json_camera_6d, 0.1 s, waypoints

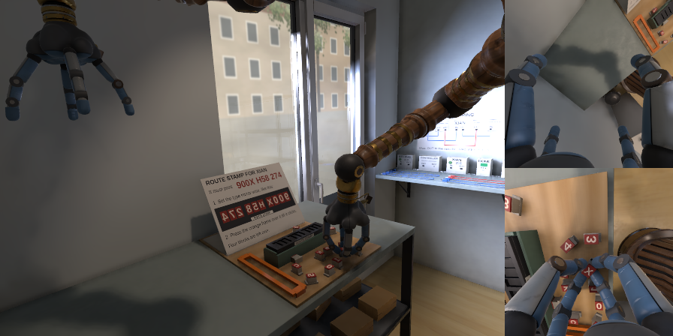R 300 264 856, 7 94 34, -20 34 -92, 15, tips 0 -18 179, 22 0 179, 0 17 178, -20 1 179. L -396 -130 593, 8 98 18, 78 -17 60, 195, tips 0 110 179, 110 0 179, 0 -110 179, -110 0 179. Base. Camera 483, -8 -98 -18
{"right": {"position": [0.300, 0.264, 0.856], "rotation": [0.978, 0.003, -0.207, -0.195, 0.344, -0.919], "gripper": 0.015, "thumb": [0.000, -0.018, 0.179], "index": [0.022, 0.000, 0.179], "middle": [0.000, 0.017, 0.178], "ring": [-0.020, 0.001, 0.179]}, "left": {"position": [-0.396, -0.130, 0.593], "rotation": [-0.622, -0.091, 0.777, 0.779, -0.170, 0.604], "gripper": 0.195, "thumb": [0.000, 0.110, 0.179], "index": [0.110, 0.000, 0.179], "middle": [0.000, -0.110, 0.179], "ring": [-0.110, 0.000, 0.179]}, "base": [0.000, 0.000, 0.000]}

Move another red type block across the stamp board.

{"right": {"position": [0.305, 0.276, 0.856], "rotation": [0.976, 0.003, -0.216, -0.204, 0.340, -0.918], "gripper": 0.000, "thumb": [0.000, -0.015, 0.178], "index": [0.020, 0.000, 0.178], "middle": [0.000, 0.015, 0.177], "ring": [-0.018, 0.001, 0.178]}, "left": {"position": [-0.397, -0.129, 0.593], "rotation": [-0.622, -0.092, 0.777, 0.779, -0.171, 0.604], "gripper": 0.195, "thumb": [0.000, 0.110, 0.179], "index": [0.110, 0.000, 0.179], "middle": [0.000, -0.110, 0.179], "ring": [-0.110, 0.000, 0.179]}, "base": [0.000, 0.000, 0.001]}
